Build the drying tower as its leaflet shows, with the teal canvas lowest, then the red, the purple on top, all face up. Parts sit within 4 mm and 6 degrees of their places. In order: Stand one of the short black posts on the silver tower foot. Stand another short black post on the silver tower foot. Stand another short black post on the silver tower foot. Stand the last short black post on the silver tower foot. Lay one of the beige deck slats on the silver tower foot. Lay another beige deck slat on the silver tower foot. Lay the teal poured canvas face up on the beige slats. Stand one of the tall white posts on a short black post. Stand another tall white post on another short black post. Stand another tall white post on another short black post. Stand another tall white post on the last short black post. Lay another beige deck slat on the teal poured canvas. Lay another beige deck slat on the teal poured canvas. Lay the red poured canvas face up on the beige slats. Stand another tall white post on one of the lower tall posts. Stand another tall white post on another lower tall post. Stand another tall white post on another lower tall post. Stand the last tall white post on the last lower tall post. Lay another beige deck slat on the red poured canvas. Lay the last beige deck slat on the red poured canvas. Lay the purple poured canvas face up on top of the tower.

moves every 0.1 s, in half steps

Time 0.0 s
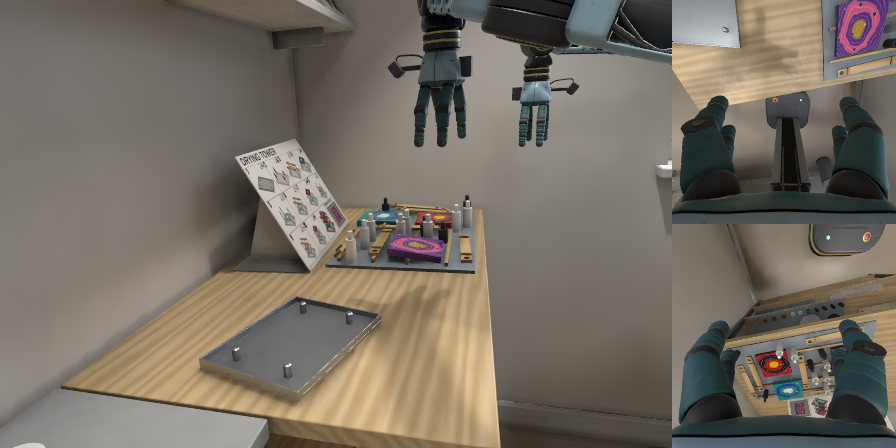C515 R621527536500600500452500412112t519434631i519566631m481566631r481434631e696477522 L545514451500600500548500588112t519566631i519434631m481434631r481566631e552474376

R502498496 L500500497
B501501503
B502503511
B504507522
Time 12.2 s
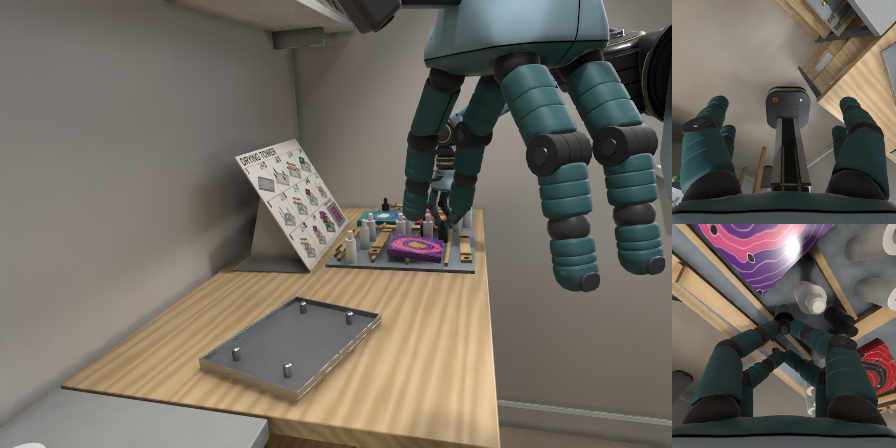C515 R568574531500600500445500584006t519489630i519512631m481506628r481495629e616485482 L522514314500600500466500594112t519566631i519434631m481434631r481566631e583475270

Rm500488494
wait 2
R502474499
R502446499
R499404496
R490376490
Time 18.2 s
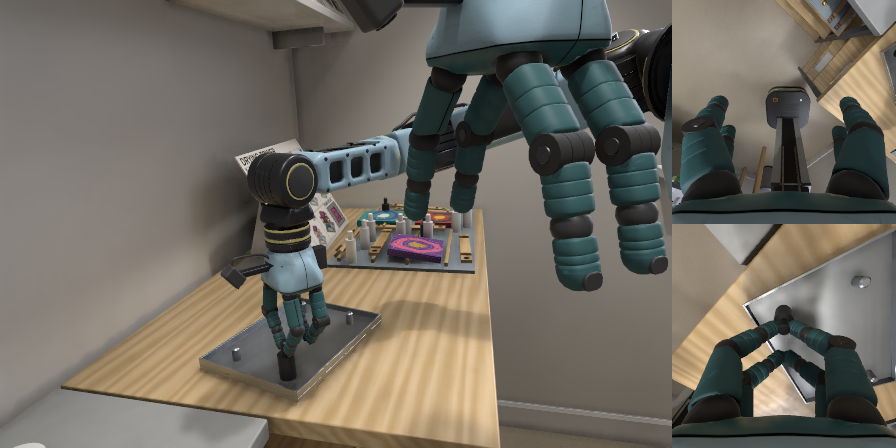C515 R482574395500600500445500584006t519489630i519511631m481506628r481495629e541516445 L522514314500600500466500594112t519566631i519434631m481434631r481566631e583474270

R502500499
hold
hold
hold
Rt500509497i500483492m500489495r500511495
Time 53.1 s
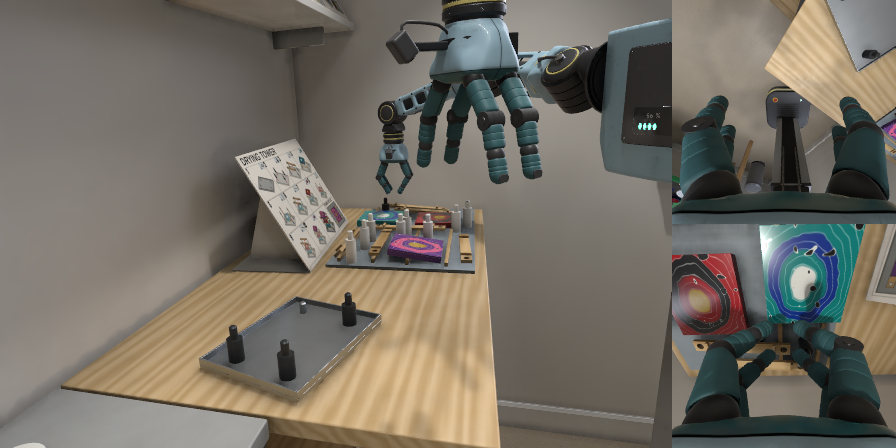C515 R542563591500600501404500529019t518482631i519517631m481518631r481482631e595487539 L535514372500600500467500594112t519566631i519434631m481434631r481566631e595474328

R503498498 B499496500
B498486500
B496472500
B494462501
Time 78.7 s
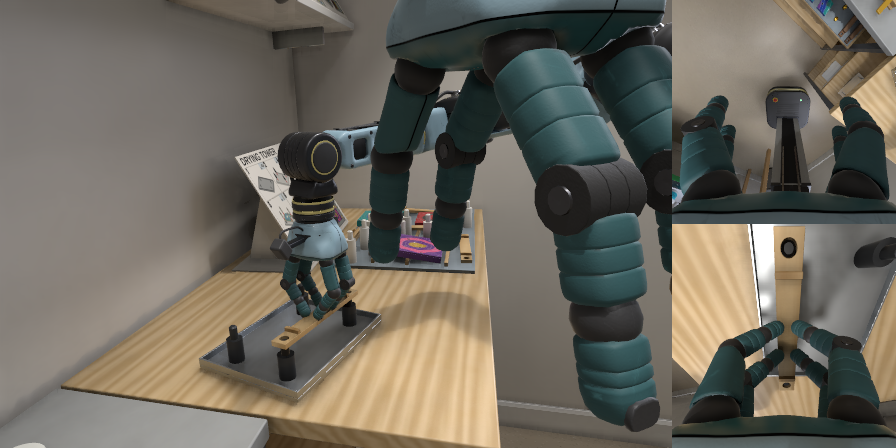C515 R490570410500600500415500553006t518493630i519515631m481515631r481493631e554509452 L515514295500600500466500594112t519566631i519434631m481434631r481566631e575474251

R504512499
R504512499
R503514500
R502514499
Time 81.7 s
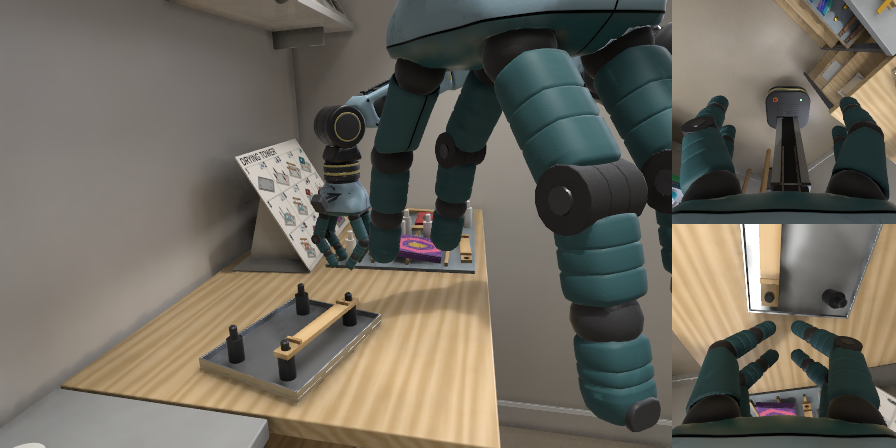C515 R502562442500600500411500546014t518485630i519515630m481515630r481486630e572478460 L515514295500600500466500594112t519566631i519434631m481434631r481566631e575474251

R577496661500488500500t500512495i500483492m500482492r500518492
R587498657500488500500t500497501i500504502m500504502r500494502
R597498650501486502500t500493503
R606498643503486500500
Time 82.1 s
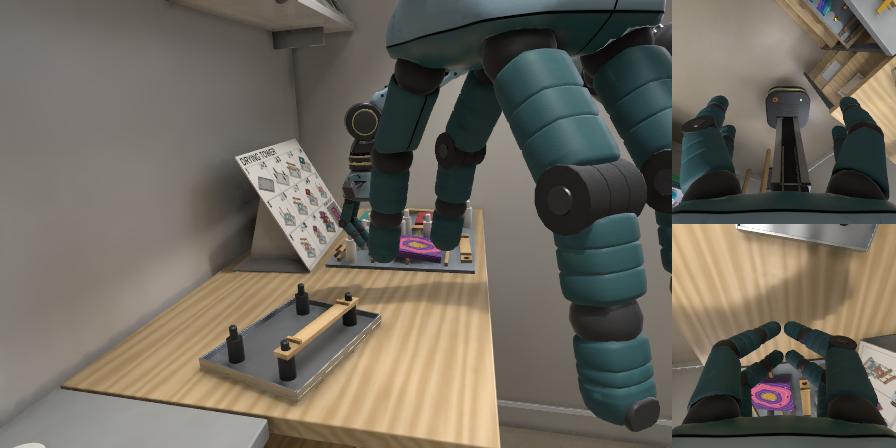C515 R514562466500600499408500540007t518487630i519510629m481511629r481489629e581469459 L515514295500600500466500594112t519566631i519434631m481434631r481566631e575474251

R618498632502486499500
R630498624502486499500
R637500614502486499500
R646500605502486499500
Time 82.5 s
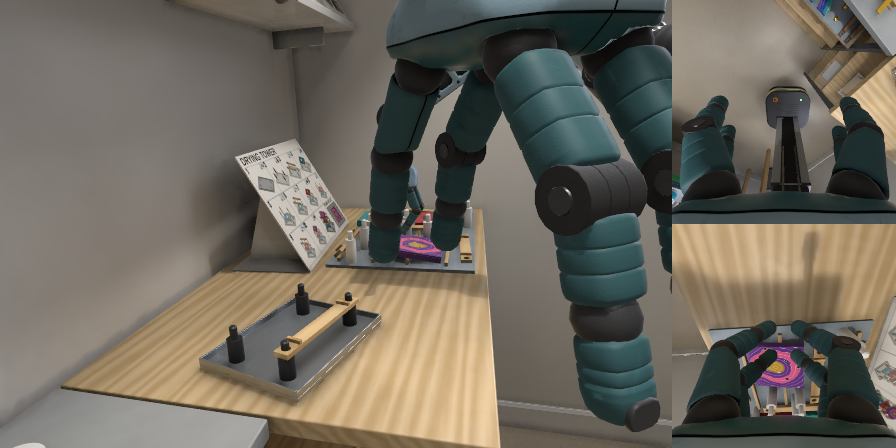C515 R532562486499600500406500533014t518485631i519515631m481515631r481484631e592466459 L515514295500600500466500594112t519566631i519434631m481434631r481566631e575474251

R650502597502486499500
R650504594502484499500
R650512590502486499500
R643522587
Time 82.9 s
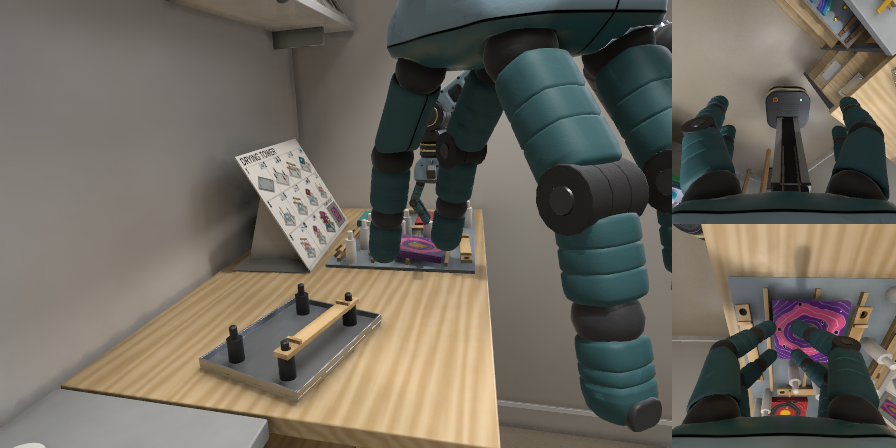C515 R554562501499600500403499525014t518485631i519515631m481515631r481484631e604467458 L515514295500600500466500594112t519566631i519434631m481434631r481566631e575474251

R628528576
R603528562
R573522541
R543512523
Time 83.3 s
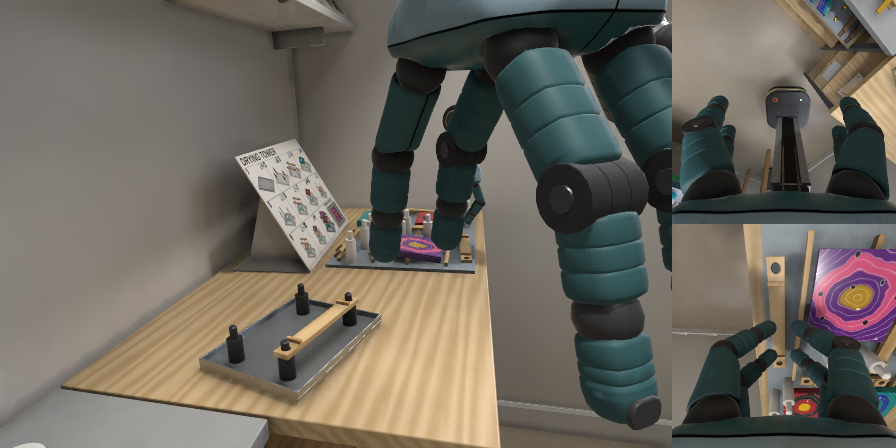C515 R571567512499600500403499524014t518485631i519515631m481515631r481484631e610472458 L515514295500600500466500594112t519566631i519434631m481434631r481566631e575474251

hold
hold
hold
hold
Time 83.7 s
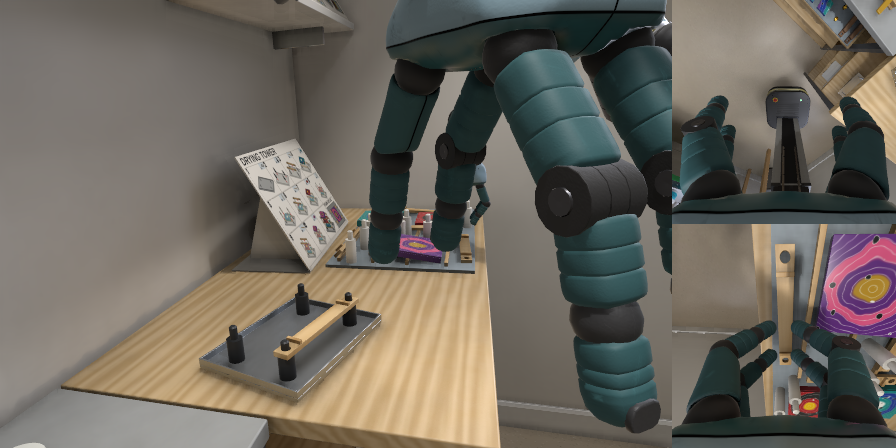C515 R574567513500600500403500524014t518485631i519515631m481515631r481484631e610473458 L515514295500600500466500594112t519566631i519434631m481434631r481566631e575474251

R500520500
R498542501
R498566501
R498578501
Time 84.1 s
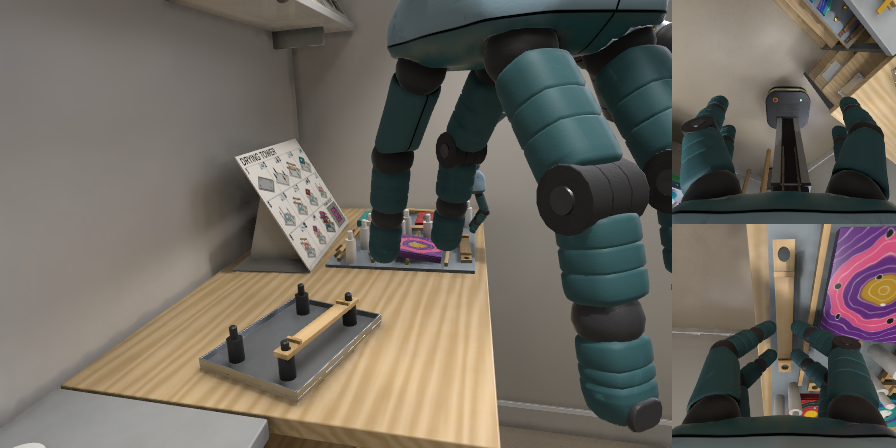C515 R573574513500600500403500524014t518485631i519515631m481515631r481484631e609475460 L515514295500600500466500594112t519566631i519434631m481434631r481566631e575474251

R500570500500500500500
R502554499
R502532499
hold
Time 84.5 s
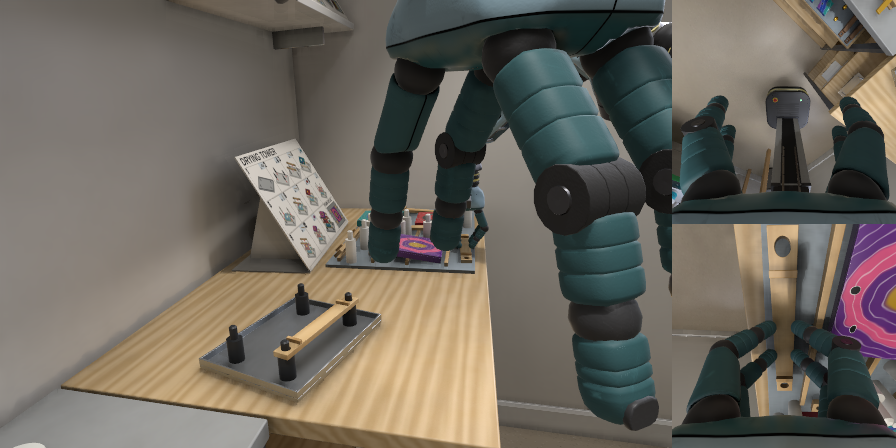C515 R573582513500600500403500524014t518485631i519515631m481515631r481484631e607481462 L515514295500600500466500594112t519566631i519434631m481434631r481566631e575474251

hold
Ri500501500
hold
Ri500496500m500495500
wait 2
Ri500496500m500494500
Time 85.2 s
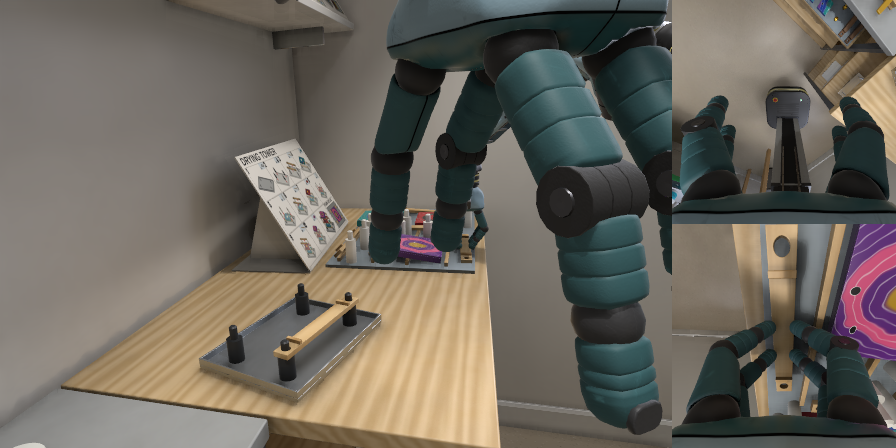C515 R573582513500600500403500524013t518484631i519513631m481513632r481483631e606481462 L515514295500600500466500594112t519566631i519434631m481434631r481566631e575474251

R503504498i500495500
Rm500494499
Ri500494500m500493499
Ri500494500m500493499
Ri500493499m500493499
Rt500503499i500495498m500495498r500504499
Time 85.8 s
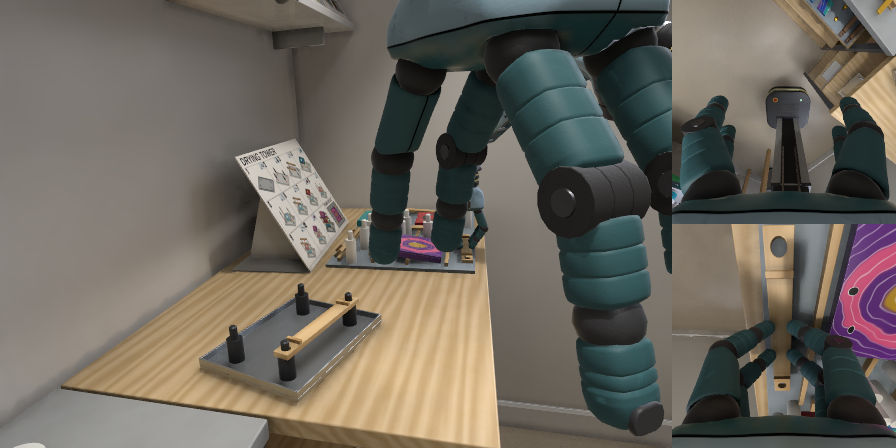C515 R573582513500600501403499524011t518483631i519510632m481510632r481483631e607481462 L515514295500600500466500594112t519566631i519434631m481434631r481566631e575474251

Rt500508497i500488494m500488494r500512496
Rt500512495i500481490m500482490r500518492
Rt500512495i500481490m500480490r500519492
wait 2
R501484494
R490464485
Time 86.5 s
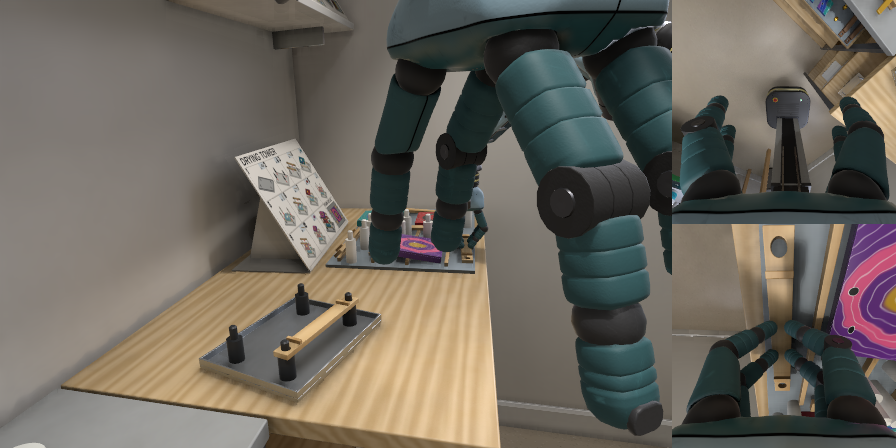C515 R573582513500600500403500524006t518486630i519508631m481508631r481486631e607481462 L515514295500600500466500594112t519566631i519434631m481434631r481566631e575474251

R462446461499502498500
R433438433500506500500
R404446406498510501500
R386460392498512501500
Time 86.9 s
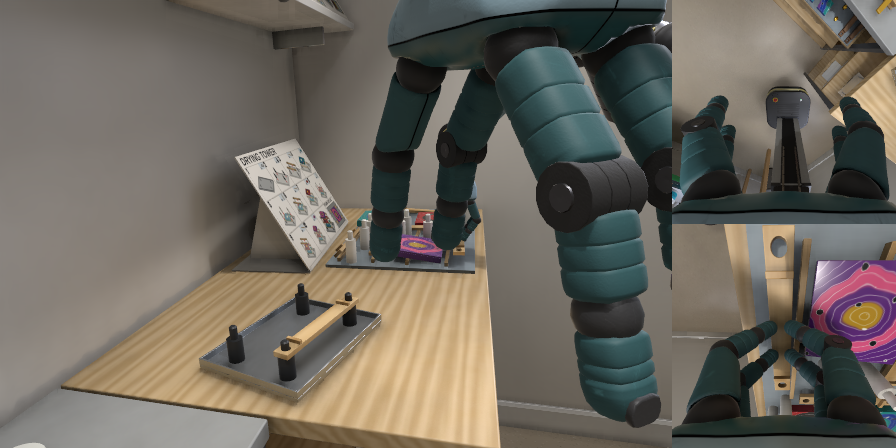C515 R565574506500600501403500526006t518486630i519508631m481508631r481486631e606473460 L515514295500600500466500594112t519566631i519434631m481434631r481566631e575474251

R376472384498512501500e445458495
R372480382498512501500
R372482378498512501500
R372482375498512501500
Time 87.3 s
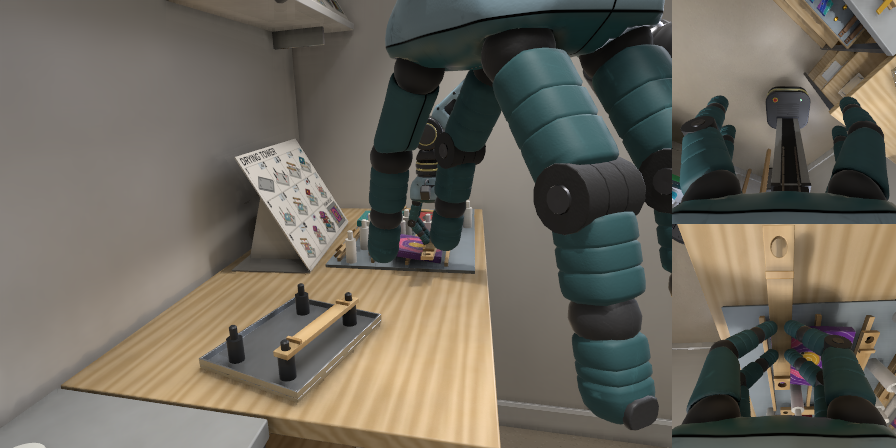C515 R546570489500600501405500532006t518486630i519508631m481508631r481486631e598467459 L514514295500600500466500594112t519566631i519434631m481434631r481566631e575474251

R373480377498512501500
R373480377498512501500
R373480379498514501500
R373480379498514501500
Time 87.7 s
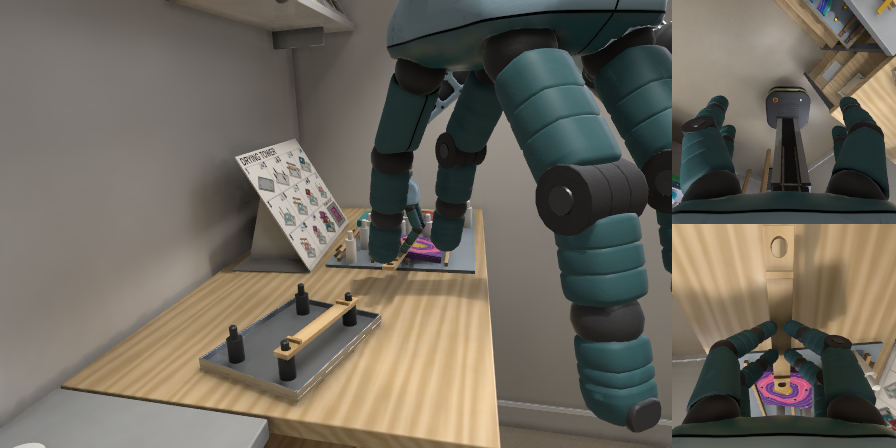C515 R526568470501600500408501538006t518486630i519508631m481508631r481486631e587468459 L515514295500600500466500594112t519566631i519434631m481434631r481566631e575474251

R373478379500514503500
R373478379500514503500
R374476378500514503500
R373478379500516503500
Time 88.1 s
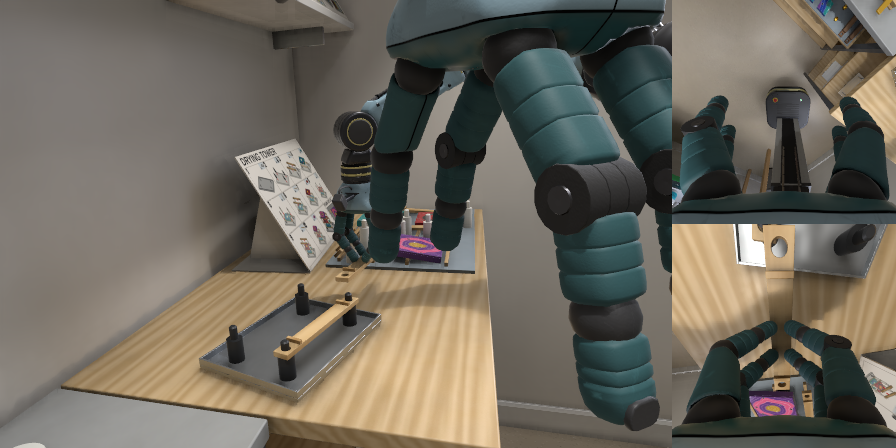C515 R506565452501600500410501545006t518486630i519508631m481508631r481486631e575477460 L515514295500600500466500594112t519566631i519434631m481434631r481566631e575474251

R373480379500518503500
R374486381500518503500
R379498385
R386510392
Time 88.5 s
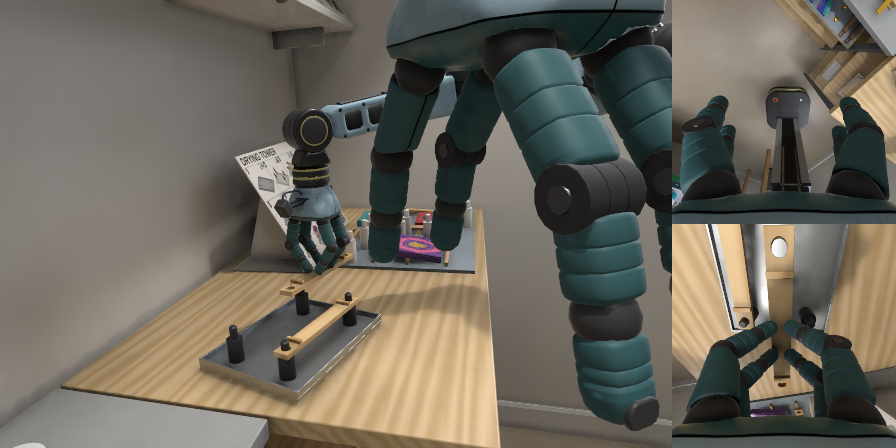C515 R487562434500600500415501552006t518486630i519508631m481508631r481486631e560499457 L514514295500600500466500594112t519566631i519434631m481434631r481566631e575474251

R406518405501504502500
R427520424
R457514450
R479508473
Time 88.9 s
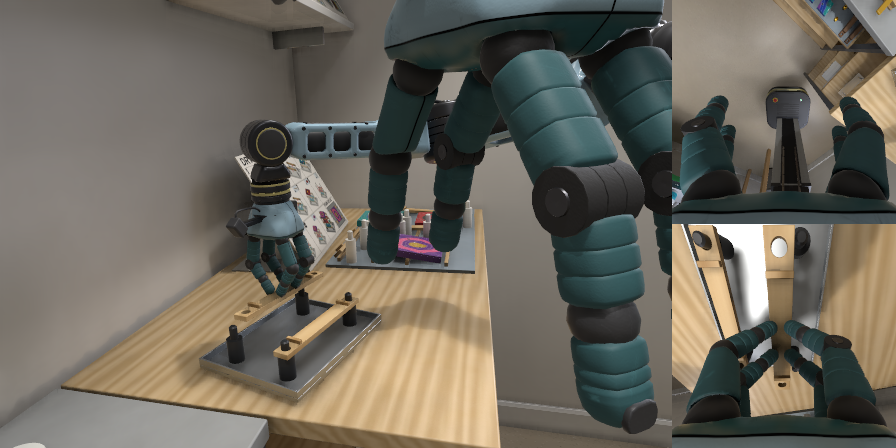C515 R474565422501600499416501554006t518486630i519508631m481508631r481486631e547513445 L514514295500600500466500594112t519566631i519434631m481434631r481566631e576474251

hold
hold
hold
hold
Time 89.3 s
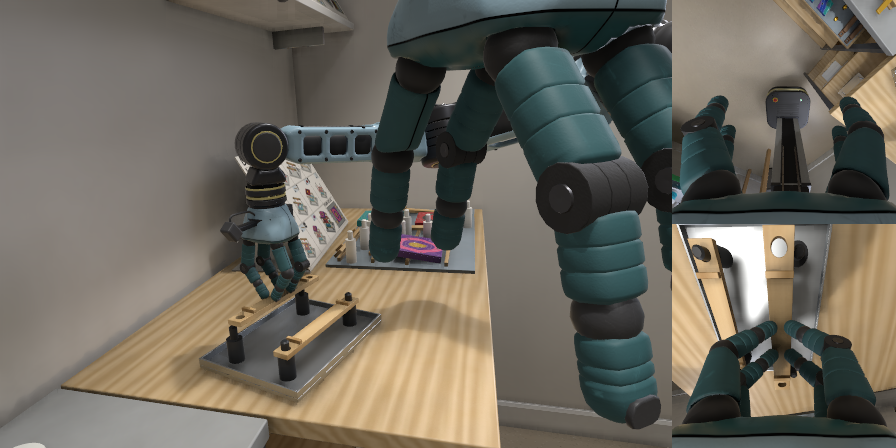C515 R472566421500600500416500553006t518486630i519508631m481508631r481486631e546514443 L515514295500600500466500594112t519566631i519434631m481434631r481566631e575474251

R502498499
R498498501
R496500505
R493502507
R490502507
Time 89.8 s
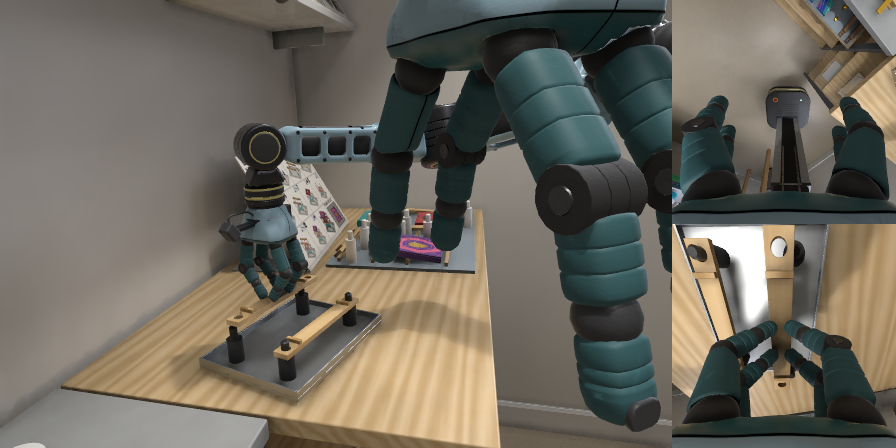C515 R472566421500600500415500553006t518486630i519508631m481508632r481486631e546514443 L515514295500600500466500594112t519566631i519434631m481434631r481566631e575474251

R490502507503498500500
R490502507
R492504506
R492506506
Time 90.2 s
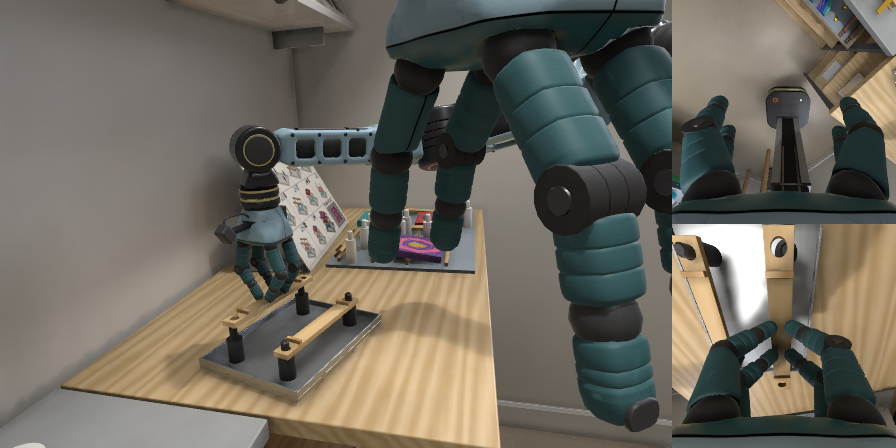C515 R470567423500600501415500553006t518486630i519508631m481508632r481486631e544514441 L514514295500600500466500594112t519566631i519434631m481434631r481566631e575474251

R495508503501500502500
R498510504
R500512503
R501512502
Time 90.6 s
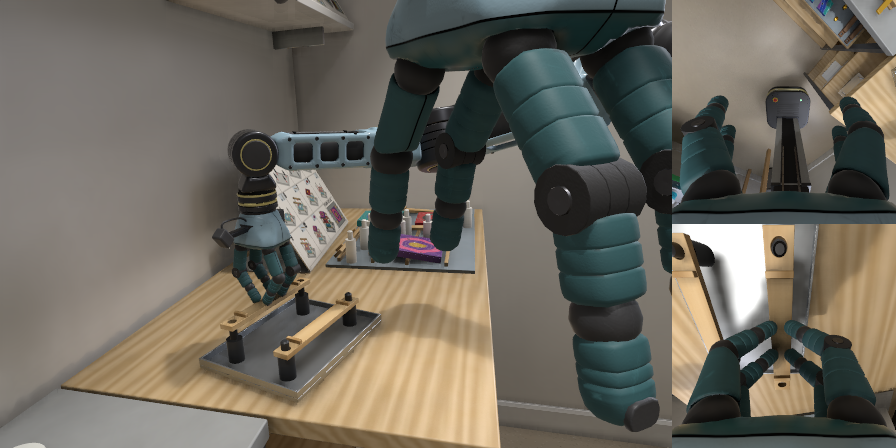C515 R469569423500600501415499553006t518486630i519508631m481508632r481486631e544515441 L514514295500600500466500594112t519566631i519434631m481434631r481566631e575474251

R502514499
R502514499
R503514498
R503514498
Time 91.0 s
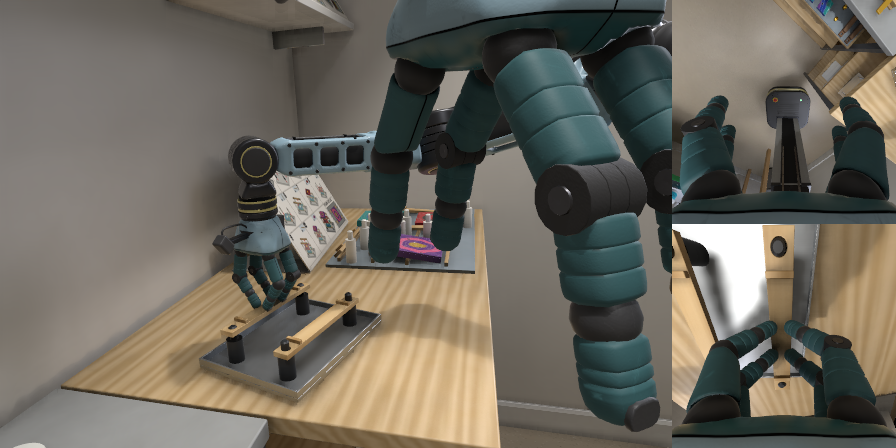C515 R468571424500600501415499553006t518486630i519508631m481508632r481486631e544516440 L515514295500600500466500594112t519566631i519434631m481434631r481566631e575474251

R504514499
R503512500
R503508500
hold
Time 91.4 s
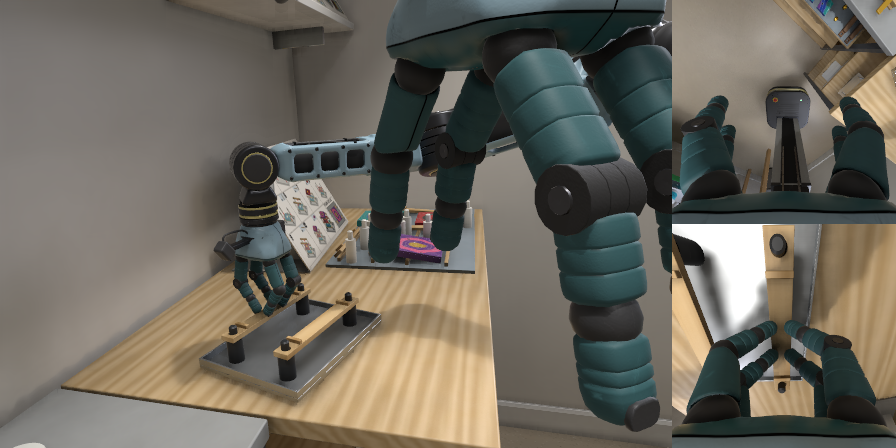C515 R468573424500600501415499553006t518486630i519508631m481508631r481486631e544516440 L515514295500600500466500594112t519566631i519434631m481434631r481566631e575474251

R503502498
hold
hold
Rt500510496i500484492m500483491r500516493
Rt500503498i500496496m500495495r500507496
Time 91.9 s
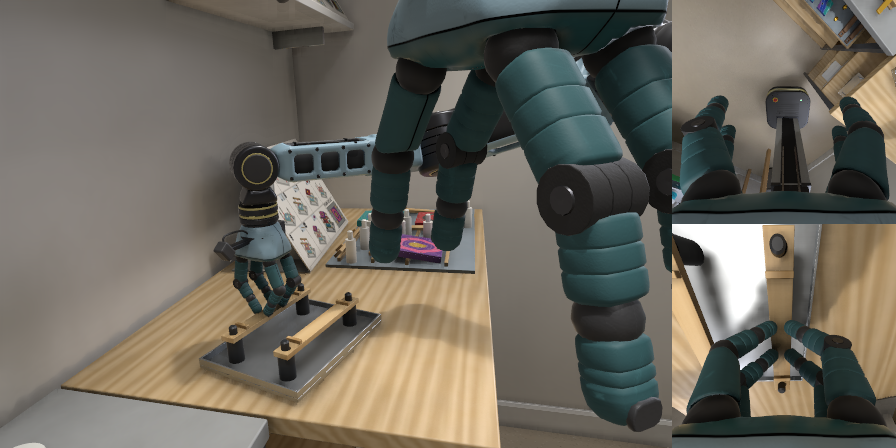C515 R468573424499600502415499553006t518486630i519508631m481508631r481486631e544516440 L515514295500600500466500594112t519566631i519434631m481434631r481566631e575474251

Rt500495500i500509499m500509499r500496499
Rt500492501i500514500m500515500r500492500
Rt500490501i500516501m500516501r500490501
Rt500491501i500509501m500510500
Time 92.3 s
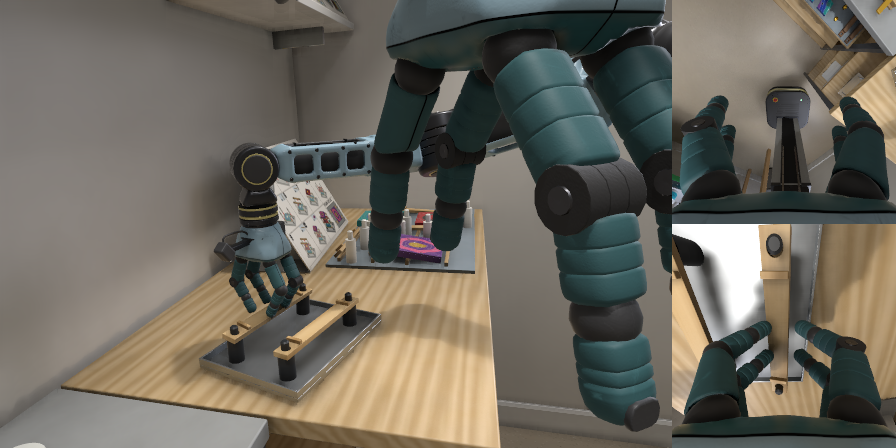C515 R468573424500600501415499553027t518478631i519521631m481521631r481479630e544516440 L515514295500600500466500594112t519566631i519434631m481434631r481566631e575474251

Rt500494501m500504500r500495501
Rt500499500r500498500
R503490498t500502500r500501500
R504476499
R502464499m500499500
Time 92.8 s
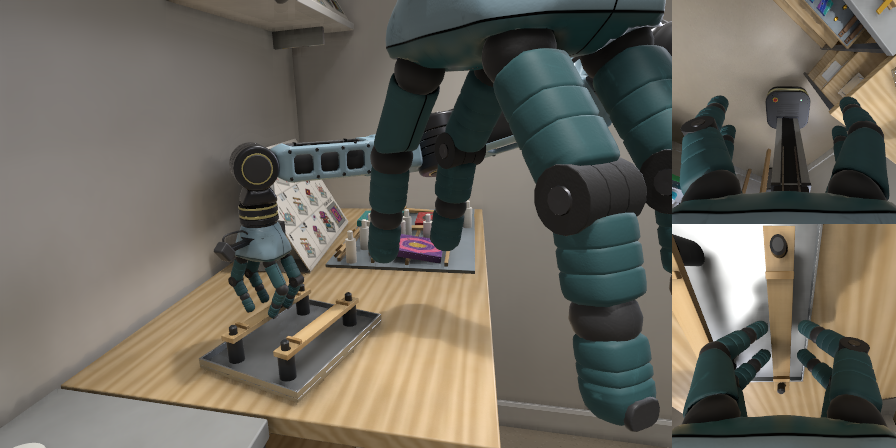C515 R468573423500600501415499553030t518476631i519522631m481523631r481477631e544516440 L515514295500600500466500594112t519566631i519434631m481434631r481566631e575474251

R503456500
R502460499
hold
hold
